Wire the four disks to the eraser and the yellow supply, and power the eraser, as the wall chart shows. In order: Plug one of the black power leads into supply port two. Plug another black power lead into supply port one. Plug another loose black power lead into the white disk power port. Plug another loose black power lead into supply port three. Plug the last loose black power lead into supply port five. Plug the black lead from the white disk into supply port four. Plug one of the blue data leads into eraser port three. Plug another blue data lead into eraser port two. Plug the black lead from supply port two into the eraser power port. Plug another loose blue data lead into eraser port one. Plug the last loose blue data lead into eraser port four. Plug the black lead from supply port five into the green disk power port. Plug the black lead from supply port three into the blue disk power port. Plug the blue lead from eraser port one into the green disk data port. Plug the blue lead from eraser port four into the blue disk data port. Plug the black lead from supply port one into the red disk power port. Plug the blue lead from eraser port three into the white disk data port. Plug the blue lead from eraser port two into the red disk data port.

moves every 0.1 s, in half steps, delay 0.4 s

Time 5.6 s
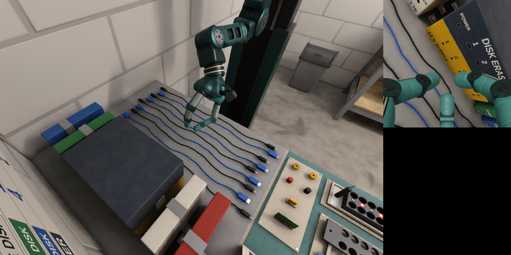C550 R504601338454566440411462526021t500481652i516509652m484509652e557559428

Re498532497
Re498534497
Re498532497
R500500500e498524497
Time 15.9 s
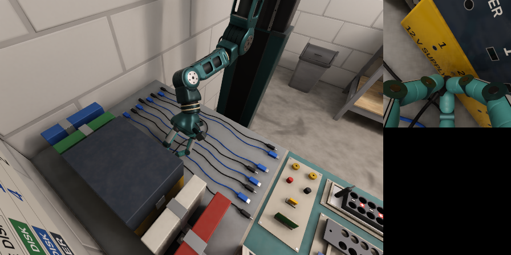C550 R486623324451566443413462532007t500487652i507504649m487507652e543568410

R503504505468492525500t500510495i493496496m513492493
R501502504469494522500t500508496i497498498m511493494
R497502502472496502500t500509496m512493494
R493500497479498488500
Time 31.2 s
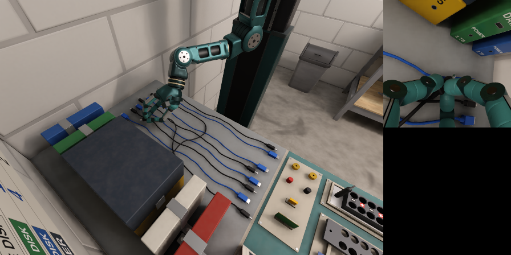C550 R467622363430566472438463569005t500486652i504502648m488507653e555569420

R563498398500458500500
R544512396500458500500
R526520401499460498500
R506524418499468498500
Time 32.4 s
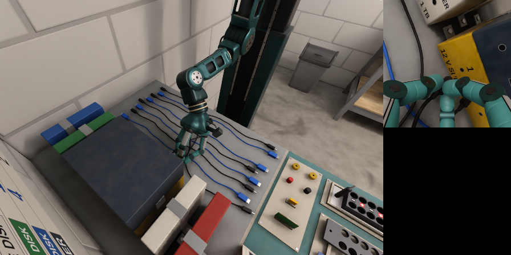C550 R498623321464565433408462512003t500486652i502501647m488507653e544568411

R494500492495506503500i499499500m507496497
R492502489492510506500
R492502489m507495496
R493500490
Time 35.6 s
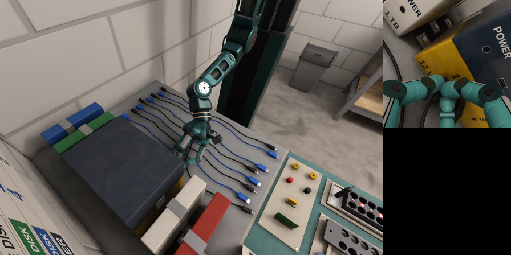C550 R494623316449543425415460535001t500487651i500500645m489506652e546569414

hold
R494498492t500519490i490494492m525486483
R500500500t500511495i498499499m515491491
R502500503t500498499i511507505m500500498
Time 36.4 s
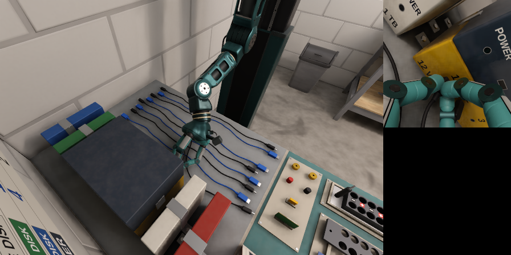C550 R494623316447543427417455533001t500487652i501500646m489507652e547569414

R526472533t500501500i499500500m498501501
R523478523503494500500m501500500
R522490507503486500500m502499500
R528496495506472501500
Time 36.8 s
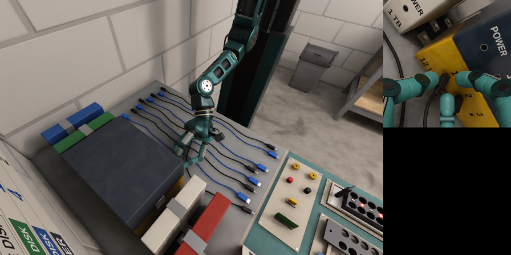C550 R496621319447542427417455533025t500479653i518510653m482510652e549569417

R539496493508462501500
R546494490510452500500
R552496491510448500500
R554496489512446499500
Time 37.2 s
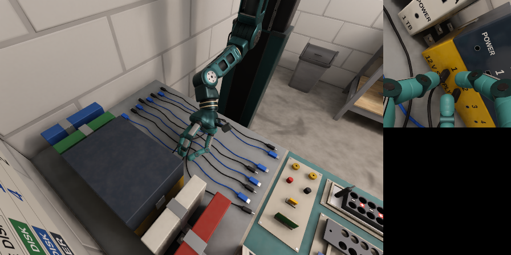C550 R501618323452544424415454527023t500481653i517510653m482510653e553569422

R555500488512446499500
R554502487513446501500
R554506487513446501500
R554508487512446499500
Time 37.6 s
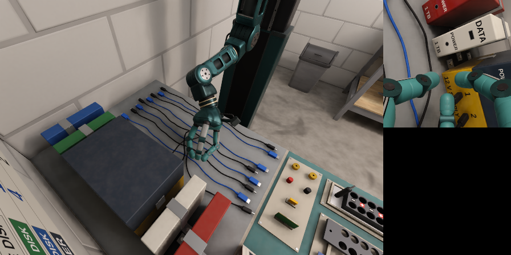C550 R512617320479549415412452494022t500481653i517510653m483510653e550569419

R554510487512446499500
R552512483512446499500
R547516480513446501500
R541518474511450502500
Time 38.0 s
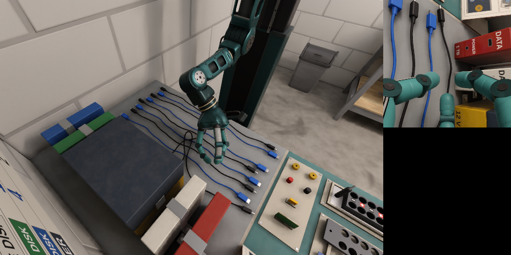C550 R524618318511556418422454458022t500481653i517510653m483510653e544568411

R533520474510456500500
R524516478507468500500
R514510485504478499500
R507506493503488500500
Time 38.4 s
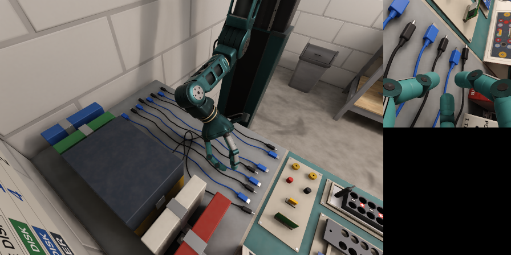C550 R535621315540562433444459428022t500481653i517510653m483510653e537566398

hold
hold
hold
R507508493
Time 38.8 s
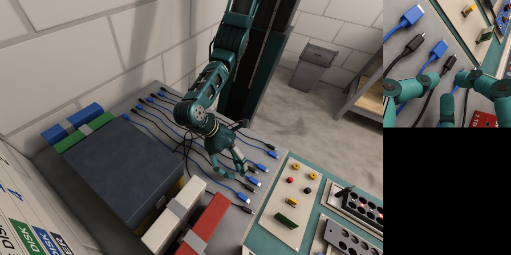C550 R540624311553565446461462416022t500481653i517510653m483510653e532560384

R516516481
R525522473
R527522469
R527518472
R526508477
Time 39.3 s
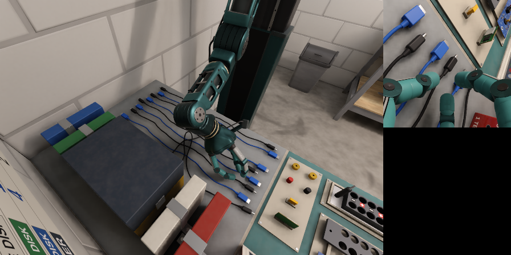C550 R541625311554565446461462416022t500481653i517510653m483510653e531559382

R519504485
R511506492
hold
R503504498
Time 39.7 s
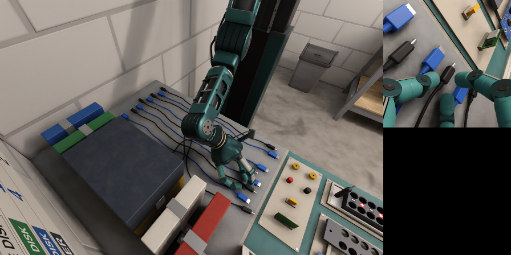C550 R546629305554565446461462416022t500481653i517510653m483510653e531555375

hold
Rt500501501i497499500m502499500
Rt500504501i496497500m504498500
hold
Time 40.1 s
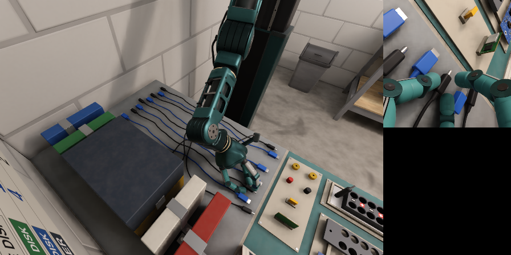C550 R549630303553565446461462416021t500482652i517510653m483510652e532554373

hold
Rt500503498i495497497m505497497
Rt500506496i491495494m510494494
Rt500509495i488493493m513493493
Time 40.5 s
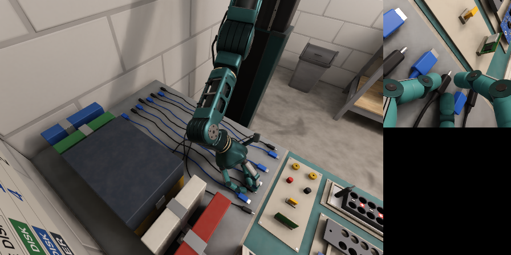C550 R549630303554565446461462416018t500484652i515509653m485509652e532554373

Rt500505497i495497497m507496496
Rt500502499i503502502m503498499
Ri505503503
hold
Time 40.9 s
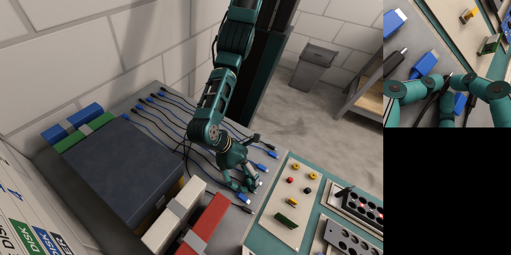C550 R549630303554565446461462416010t500486652i509505650m487507652e532554373

R500498500
R500492500500502500500t500503499m505497498
R498484501500506500500
R493474505500518500500
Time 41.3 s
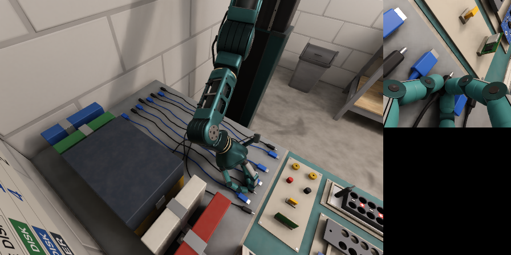C550 R549630303553565446461462416008t500486652i507504649m487507652e532554373

R487468506500528500500
R476472512500540500500t500505498i499499500m505497497
R467480516500550500500t500506498i498499499m506496497
R461486517499556498500t500504498m505497497
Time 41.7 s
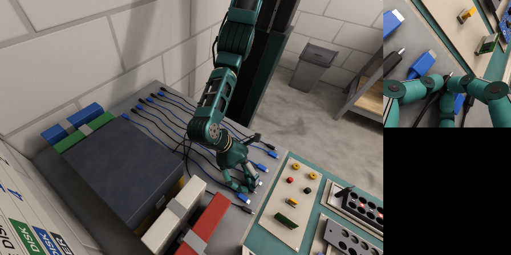C550 R549628302553565445460462416009t500486652i508505649m487507652e533555375

R460488516499558498500
R457492515500560500500i501501501m504497498
R457492515500560500500m504497498
R457492515498560501500m504497498
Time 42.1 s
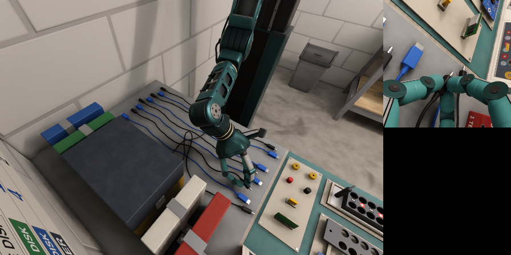C550 R544623304536566434439463430008t500486652i507504649m487507652e537563389

R457492515498558501500
R459494511500558500500
R460498509500560500500
R464504498500558500500
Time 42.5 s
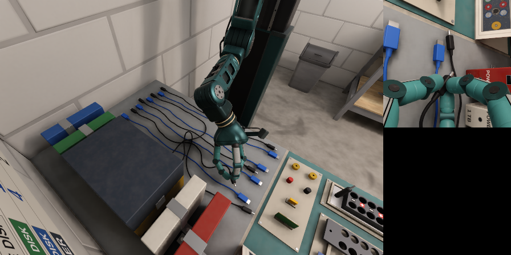C550 R534621307506566425416463461008t500486652i507504649m487507652e543567403

R468510488500554500500
R473512479500544500500
R480514475500534500500
R485508479500520500500m504496498
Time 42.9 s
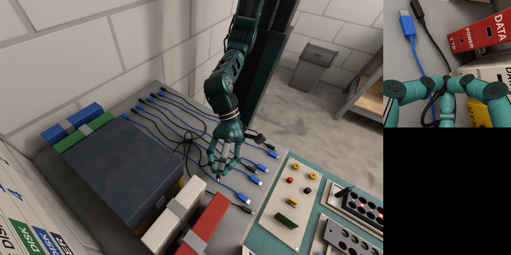C550 R525620310475566429407463498008t500486652i508504650m487507652e547569411

R491504487500508500500m504496498
Rm504496498
Rm504496498
Rm504496498
